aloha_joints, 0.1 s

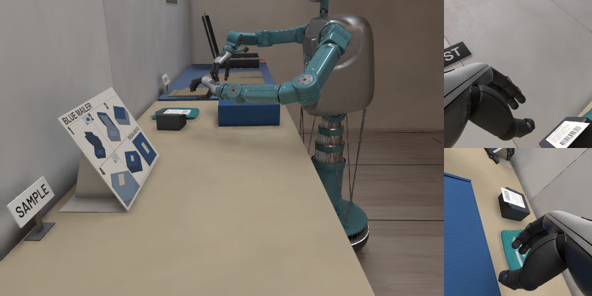R joints 88 40 -80 101 70 -58 21, 552 -104 183, 2 2 -100, 74 67 3, 40, tips 16 19 125, 21 74 125, 4 75 125. L joints 44 49 -48 88 22 9 36, 645 220 173, 70 -45 -56, -48 30 -83, 28, tips 15 -25 124, 21 -68 125, 4 -68 125. Torso joints 294. Base. Camera 457 1846 503, 5 -94 -34, -100 -4 -2
[0.774, 0.858, -0.841, 1.528, 0.388, 0.158, 0.632, 0.29, 0.015, -0.025, 0.124, 0.021, -0.068, 0.125, 0.004, -0.068, 0.125, 1.539, 0.703, -1.404, 1.757, 1.230, -1.011, 0.365, 0.42, 0.016, 0.019, 0.125, 0.021, 0.074, 0.125, 0.004, 0.075, 0.125, 0.294, 0.000, 0.000, 0.000]

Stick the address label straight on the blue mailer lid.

[0.754, 0.827, -0.834, 1.500, 0.377, 0.175, 0.612, 0.29, 0.015, -0.025, 0.124, 0.021, -0.068, 0.125, 0.004, -0.068, 0.125, 1.539, 0.703, -1.404, 1.757, 1.230, -1.010, 0.364, 0.42, 0.016, 0.019, 0.125, 0.021, 0.074, 0.125, 0.004, 0.075, 0.125, 0.294, 0.000, 0.000, 0.000]
